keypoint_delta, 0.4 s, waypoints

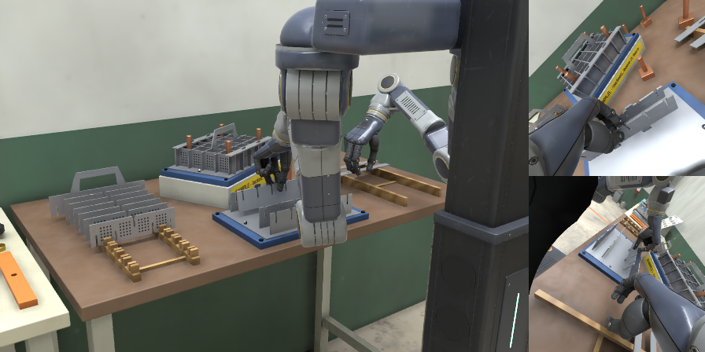R 269 429 1450, 0 100 0, -83 0 -56, 32, tips 15 23 125, 23 70 125, 6 70 125, -10 40 67, -22 39 60. L 36 432 1306, 6 99 -8, 58 -10 -81, 0, tips 15 -41 124, 24 -52 125, 5 -53 125, -10 -40 60, -19 -34 62. Base. Camera 505, 0 30 95, 100 0 0

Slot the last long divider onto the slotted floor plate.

R500500500504500502496500497t500500499i500500500m500500500r499500500l500500500 L507502489489504517489501517t506463478i494521489m500518489r500500499l501500500 B500500500
